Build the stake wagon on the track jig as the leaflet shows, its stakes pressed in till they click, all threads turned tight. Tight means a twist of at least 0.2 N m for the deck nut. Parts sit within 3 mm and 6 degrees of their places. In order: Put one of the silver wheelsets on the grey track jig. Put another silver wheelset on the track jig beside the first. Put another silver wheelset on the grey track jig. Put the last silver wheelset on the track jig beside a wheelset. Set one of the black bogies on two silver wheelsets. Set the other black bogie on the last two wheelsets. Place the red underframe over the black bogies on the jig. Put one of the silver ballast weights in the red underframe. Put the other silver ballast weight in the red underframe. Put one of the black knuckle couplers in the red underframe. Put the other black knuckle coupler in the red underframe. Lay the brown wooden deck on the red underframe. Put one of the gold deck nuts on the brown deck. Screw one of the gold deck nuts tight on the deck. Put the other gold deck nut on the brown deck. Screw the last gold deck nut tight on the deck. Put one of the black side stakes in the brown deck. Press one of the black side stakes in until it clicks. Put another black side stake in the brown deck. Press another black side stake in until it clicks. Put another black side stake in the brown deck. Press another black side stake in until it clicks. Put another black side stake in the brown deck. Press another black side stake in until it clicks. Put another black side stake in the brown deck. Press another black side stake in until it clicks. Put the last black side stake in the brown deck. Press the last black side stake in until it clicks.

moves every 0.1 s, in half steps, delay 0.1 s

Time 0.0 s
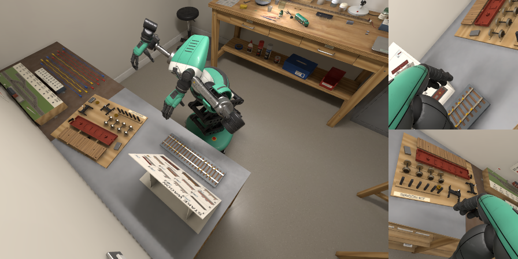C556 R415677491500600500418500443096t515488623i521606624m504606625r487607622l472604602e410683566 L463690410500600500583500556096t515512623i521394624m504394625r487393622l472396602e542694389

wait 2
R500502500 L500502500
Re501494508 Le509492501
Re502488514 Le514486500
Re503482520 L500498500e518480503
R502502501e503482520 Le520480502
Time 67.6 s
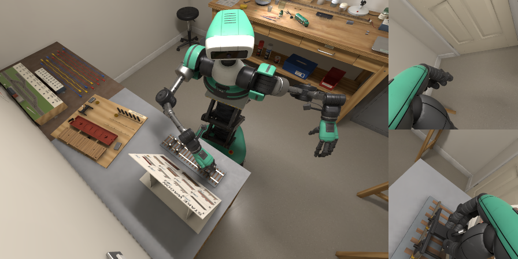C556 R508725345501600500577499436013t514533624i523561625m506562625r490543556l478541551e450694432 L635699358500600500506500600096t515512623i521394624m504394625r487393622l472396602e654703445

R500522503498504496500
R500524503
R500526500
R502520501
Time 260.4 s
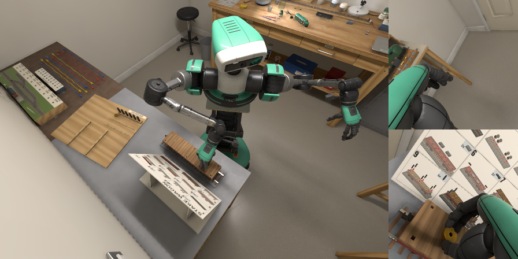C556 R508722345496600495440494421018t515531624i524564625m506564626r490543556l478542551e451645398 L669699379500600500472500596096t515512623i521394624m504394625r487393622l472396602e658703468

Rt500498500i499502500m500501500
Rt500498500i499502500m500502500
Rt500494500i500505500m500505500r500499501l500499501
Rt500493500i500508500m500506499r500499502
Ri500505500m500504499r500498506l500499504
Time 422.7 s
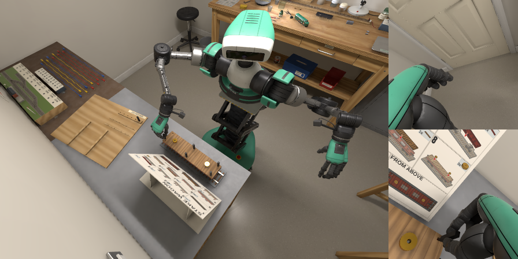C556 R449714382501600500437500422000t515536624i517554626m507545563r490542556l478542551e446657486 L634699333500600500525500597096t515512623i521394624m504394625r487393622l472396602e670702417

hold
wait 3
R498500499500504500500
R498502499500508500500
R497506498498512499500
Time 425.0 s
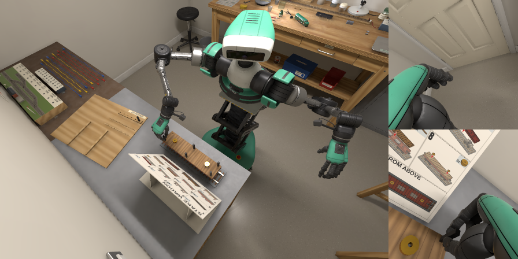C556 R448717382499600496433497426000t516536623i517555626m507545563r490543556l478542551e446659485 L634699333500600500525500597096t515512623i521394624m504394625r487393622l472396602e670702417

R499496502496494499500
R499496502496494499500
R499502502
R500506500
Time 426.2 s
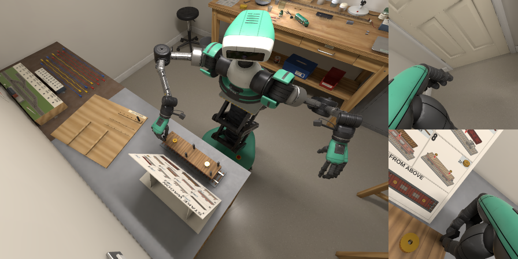C556 R448718382500600494437495423000t516535624i517555626m507545563r490543556l478542551e445660488 L634698333500600500525500597096t515512623i521394624m504394625r487393622l472396602e670702417

R500500500t500499500i500502500
Rt500498500i500502500
Rt500497500i499503500
Rt500495500i499507500m500499504r500498503l500498503
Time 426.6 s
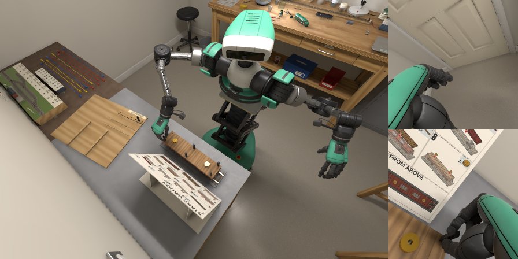C556 R448718382500600494437495423003t515533624i516557626m507545563r490543556l478542551e445660488 L634698333500600500525500597096t515512623i521394624m504394625r487393622l472396602e670702417

Rt500497500r500499503l500499503
Rt500499500m500499508r500498506l501498506
Rm500500505r500500504l501500504
R500494500m500501504r500500502l500500503
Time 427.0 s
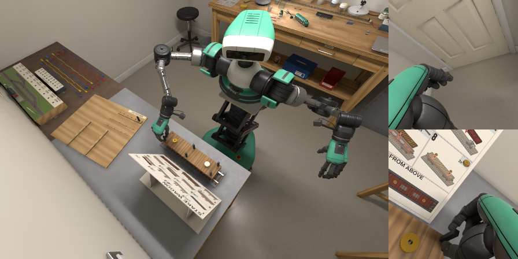C556 R448718382500600494437495423009t515529624i516564626m507543569r490541561l478540556e445660488 L634698333500600500525500597096t515512623i521394624m504394625r487393622l472396602e670702417

R500484500m500500502r500500502l500500502
R500472500502500501500m500500502r500500502
R500460500504500501500m499500502r500500502e503478495
R500460500507500500500r500500502l501500501
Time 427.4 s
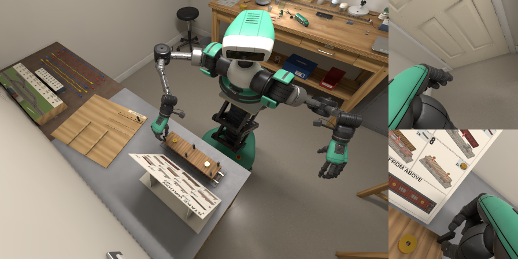C556 R448715382499600494437495423009t515530624i516564626m507544572r490541564l478540558e445660488 L634698333500600500525500597096t515512623i521394624m504394625r487393622l472396602e670702417

R500470500508500499500m500500502
R500486500r500499501l500499501
R500494500503500500500r500499501
R500498500
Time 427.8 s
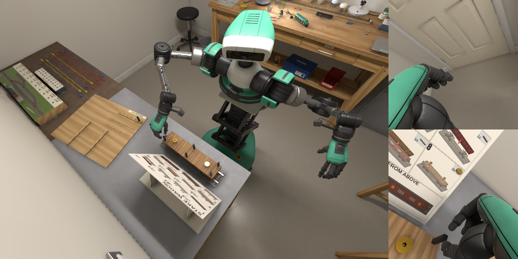C556 R448710382500600499437499423009t515530624i516564626m506544574r490541566l479539559e446656486 L634699333500600500525500597096t515512623i521394624m504394625r487393622l472396602e670702417

hold
hold
Rt500502500i500495499
Rt499504500i500493499
Ri500494500
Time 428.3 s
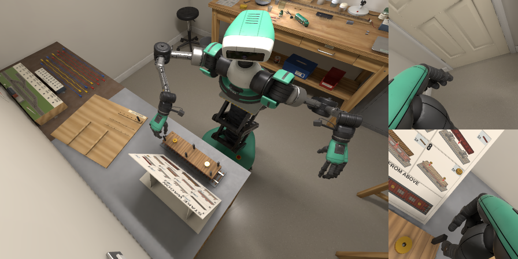C556 R448709382500600499437499422007t515531624i516561625m506544575r490540566l478539560e446656486 L634698333500600500525500597096t515512623i521394624m504394625r487393622l472396602e670702417

Rt500504500i501496500
Rt500504500i500495500
Ri500495500
Rt500504500i500495500
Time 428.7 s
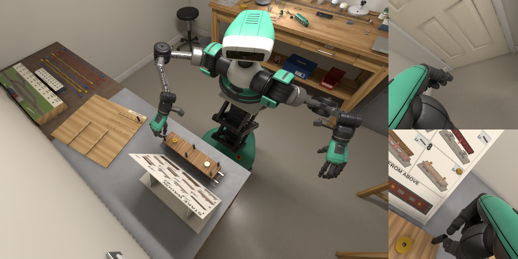C556 R448710382500600499437499422000t515536624i516555626m506544575r490540566l478539560e446656486 L634698333500600500525500597096t515512623i521394624m504394625r487393622l472396602e670702417

Rt500504500
Rt500504500i500498499
R501502498t500504500
R501504498501502498500t500501500i500498500
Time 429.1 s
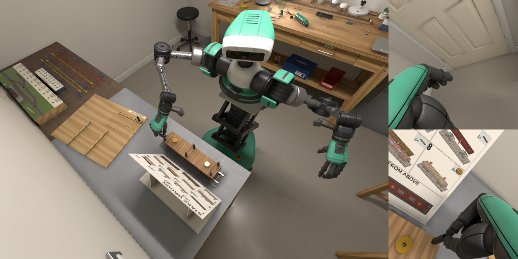C556 R448710382500600499437499422000t515539624i517552626m506544575r490540566l478539560e446656486 L634698333500600500525500597096t515512623i521394624m504394625r487393622l472396602e670702417

R501508498t501503498i501494498m500500498r500500499l501500499
R500512500t501503498m500500497r500500497l501501498
R500516500m500500497l501500497
R500522500t501508498i502492497m500500497r500500497
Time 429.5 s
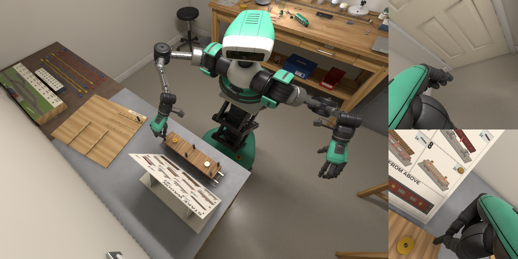C556 R448711381501600499436500423000t515539624i517550625m506544572r490540564l479539558e446656485 L634698333500600500525500597096t515512623i521394624m504394625r487393622l472396602e670702417

Rt501512497i502488496m500500497r500500497l500500498
Rm500500497r500500497l500500498
R498510503503500500500t501511496m500500497r500500497l501501498
R498502503t501511497i501492497m500500497r500500497l501501498
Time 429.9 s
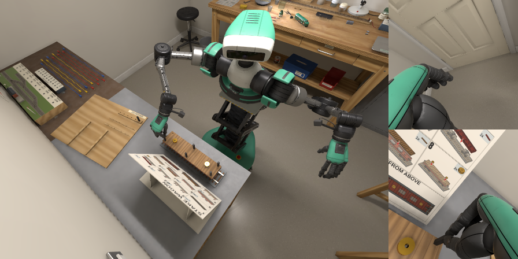C556 R448711381500600499436499423000t515539624i517549625m506544568r490540561l479539555e446657485 L634699334500600499525500597096t515512623i521394624m504394625r487393622l472396602e670702417

R499494502t501509497i501493497m500500497r500501498l500501498
R500490500t501509498i501494498
R500490500t501506498i501497499m500500501r499501501l500500501
Rt501506499i500498500m500500504r500500503l500500503
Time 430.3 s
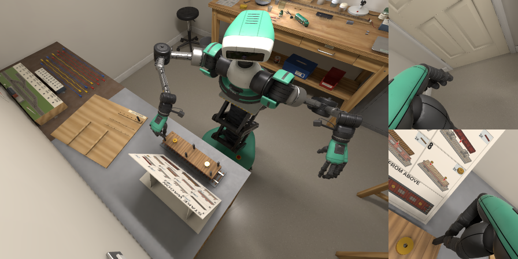C556 R448710381501600500436500423000t514539625i517549625m507544565r490541558l479540553e446657485 L633699333500600500525500597096t515512623i521394624m504394625r487393622l472396602e670702417

Rm500500505r500500504l500499503
R499500502t501513496i501491496m500500503
Rt501514495i502488495m500500498r500501498l500500498
R497494505t502511496i502490496m500500498r500500498l501501499
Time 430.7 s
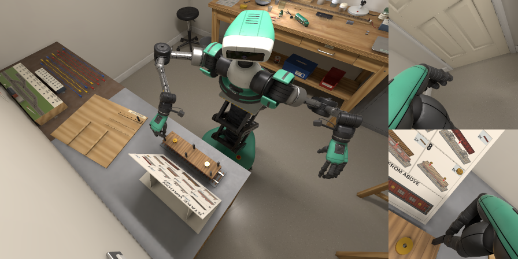C556 R448710382501600500436500423000t514541625i517551625m507544570r490541562l478539556e446656485 L634698333500600500525500597096t515512623i521394624m504394625r487393622l472396602e670702417

R491482509t501501498i500499499m500500501r500500501l501500501
R476474524500496500500t501490500i499511501m500500505r500498503l501498503
R451478546500494500500t500487500i498514500m500500506r500498503l500498503e500500556
R427486569500492500500r500499503l500500502
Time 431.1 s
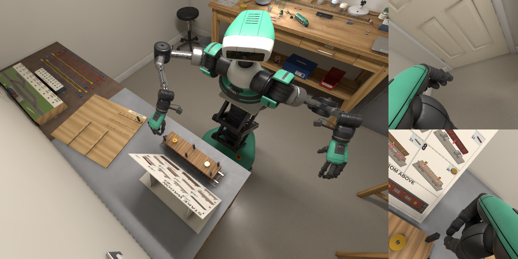C556 R446707383500600500437500422000t515539624i516553625m507544571r490540562l479539556e446656488 L634699333500600500525500597096t515512623i521394624m504394625r487393622l472396602e670702417

R413496583500490500500t500495500l500500501
R405502590500490500500l500501501
R402508590500490500500r500501501l500500501
R402514590500490500500
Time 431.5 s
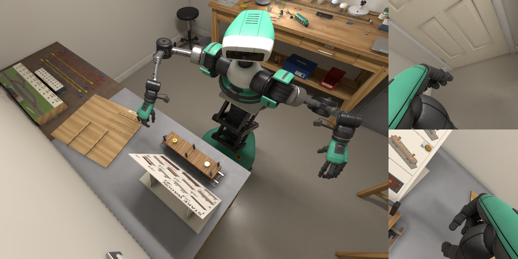C556 R427706401500600499443500418011t515529624i515565625m507544575r490539565l479539559e447660505 L634698333500600500525500597096t515512623i521394624m504394625r487393622l472396602e670702417

R404520589500488500500
R405530590500488500500
R409542588500490500500
R420550576500492500500
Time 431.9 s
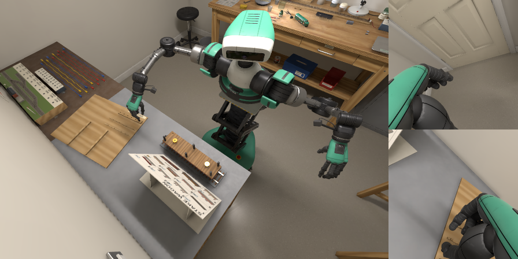C556 R408710418501600499449499414011t515528624i515565625m507544575r490540566l479539559e450667518 L634698333500600500525500597096t515512623i521394624m504394625r487393622l472396602e670702417

R441554556500494500500
R464548534
R484534516500498503500
R494518505
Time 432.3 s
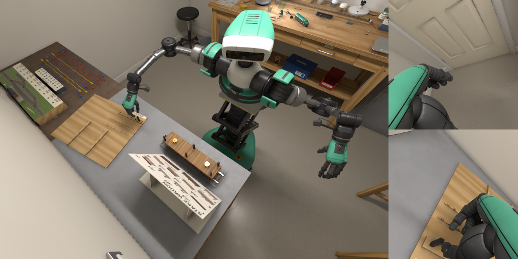C556 R397720428501600499452499412011t515528624i515565625m507544575r490540566l479539559e452670523 L633698333500600500525500597096t515512623i521394624m504394625r487393622l472396602e670702417

hold
hold
hold
R503506500501500498500e497492498
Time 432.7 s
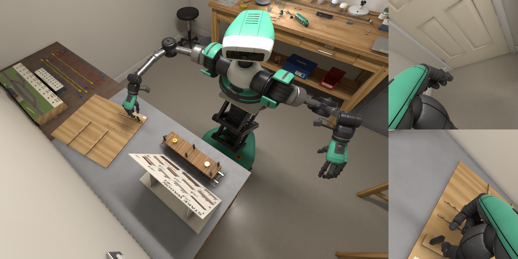C556 R397722429500600499453499412011t515528624i515565625m507544575r490540566l479539559e452671523 L634698333500600500525500597096t515512623i521394624m504394625r487393622l472396602e670702417

R503516500
R501530498
R500542500
R500544500
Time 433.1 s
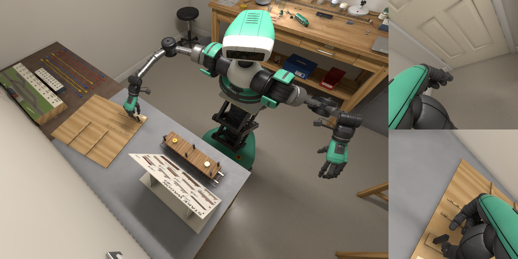C556 R397725429501600499453500412011t515528624i515565625m507544575r490540566l479539559e451670523 L634698333500600500525500597096t515512623i521394624m504394625r487393622l472396602e670702417

R500538500
R500526500
R502514501
hold
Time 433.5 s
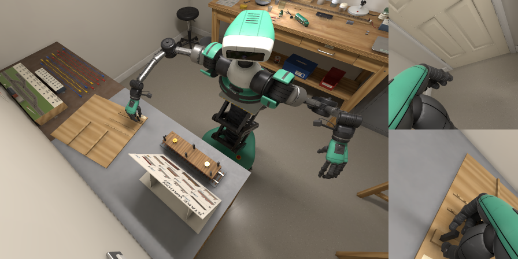C556 R397733429501600499453500412011t515528624i515565625m507544575r490540566l479539559e451671522 L633698333500600500525500597096t515512623i521394624m504394625r487393622l472396602e670702417

hold
R500500500
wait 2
R498500499
R497500500
hold
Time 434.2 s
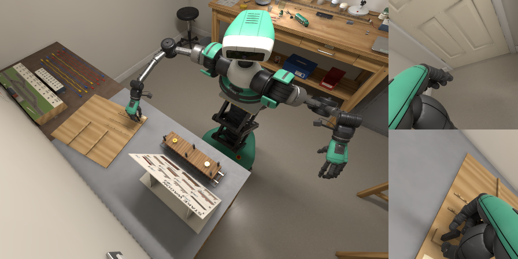C556 R397733429501600499453500412011t515528624i515565625m507544575r490540566l479539559e451671522 L634698333500600500525500597096t515512623i521394624m504394625r487393622l472396602e670702417

hold
hold
Rt500502500i500498500
Rt500504500i500496500
Rt500504500
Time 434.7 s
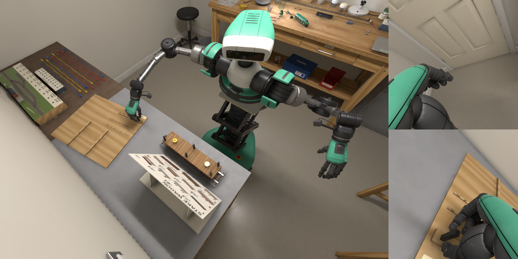C556 R397733429501600499453500412009t515529624i515564625m507544575r490540566l479539559e451671522 L634698333500600500525500597096t515512623i521394624m504394625r487393622l472396602e670702417

Rt500504500i500496500
Rt500503500i500496500
Rt500503500i500496500
Rt500503500i500496500
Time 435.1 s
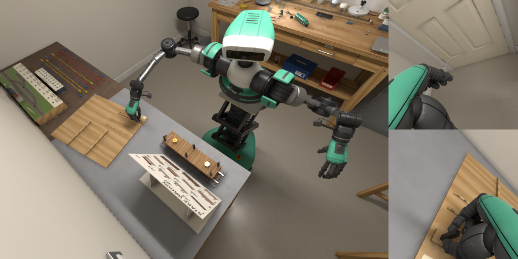C556 R397733429501600499453500412002t515534624i516559626m507544575r490540566l479539559e451671522 L634698333500600500525500597096t515512623i521394624m504394625r487393622l472396602e670702417

Rt500504500i501495500
Rt500501500i500498500
Rt501504499i501495498m500500499
Rt501508497i502491496m500500497r500500497l500501498
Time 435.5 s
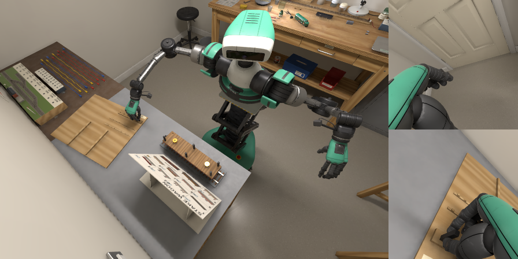C556 R397733429501600499453500412000t515535625i516557626m507544575r490540566l479539559e451671522 L634698333500600500525500597096t515512623i521394624m504394625r487393622l472396602e670702417

Rt501511496i502489496l501500497
R500496500m500500497r500500497l501501497
R501484498m500500497r500500497l501501497
R504468498i502489496m500500497
